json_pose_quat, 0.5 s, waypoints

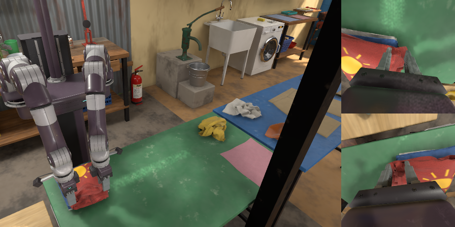R 495 -161 880, 0 0 -100, -100 0 0, 36. L 503 -22 879, 1 -1 -100, 100 -1 1, 36. Base. Camera 1203 -265 1709, -64 54 -55, 61 79 6
{"right": {"position": [0.495, -0.161, 0.880], "rotation": [0.001, 0.706, -0.709, -0.002], "gripper": 0.036}, "left": {"position": [0.503, -0.022, 0.879], "rotation": [0.006, 0.711, 0.704, 0.002], "gripper": 0.036}, "base": [0.000, 0.000, 0.000]}

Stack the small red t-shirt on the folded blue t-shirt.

{"right": {"position": [0.510, -0.159, 0.903], "rotation": [0.000, 0.706, -0.709, -0.002]}, "left": {"position": [0.518, -0.022, 0.902], "rotation": [0.007, 0.710, 0.704, 0.003]}}
